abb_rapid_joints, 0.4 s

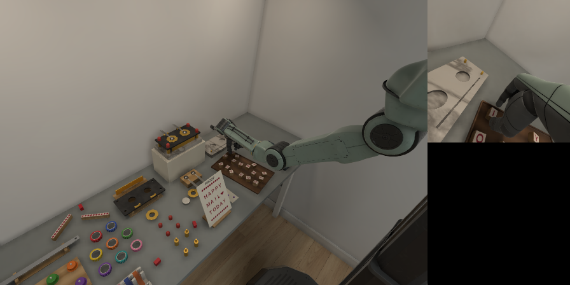R joints -1 38 50 -37 -87 87, 732 -115 50, -1 0 -100, 9 -100 0, 15, tips 19 32 148, 21 80 150, 8 52 90, -13 49 80. Torso joints 754. Base. Camera 3 678 931, 59 -52 -62, -62 -78 5
MoveAbsJ [-0.6,38.5,50.3,-37.0,-86.6,86.8], vmax, fine, tool0;
g_MoveTo 15.1;
Set_thumb [19.1,32.0,148.4];
Set_index [20.5,79.9,150.1];
Set_middle [7.8,52.5,89.8];
Set_ring [-13.4,48.5,79.6];
Set_torso [754.5];
Set_base [0.0,0.0,0.0];

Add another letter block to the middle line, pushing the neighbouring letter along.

MoveAbsJ [-0.5,39.2,46.4,-37.2,-83.7,88.9], vmax, fine, tool0;
g_MoveTo 15.3;
Set_thumb [19.2,31.8,148.4];
Set_index [20.4,80.5,150.1];
Set_middle [7.6,52.4,89.0];
Set_ring [-13.4,48.5,79.4];
